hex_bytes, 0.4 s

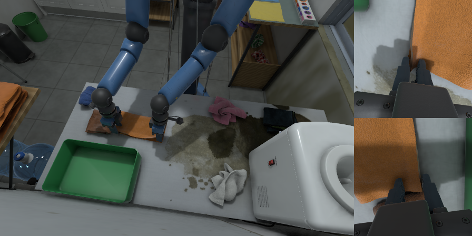R -286 756 330, -3 99 -13, -22 -14 -97, 34. L -67 757 282, -5 97 -25, 20 26 95, 15. Base. Camera 1540, 2 89 46, 100 -2 0

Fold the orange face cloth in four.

80084D6F1800800800A2C80778E6F7800800800A93800800800
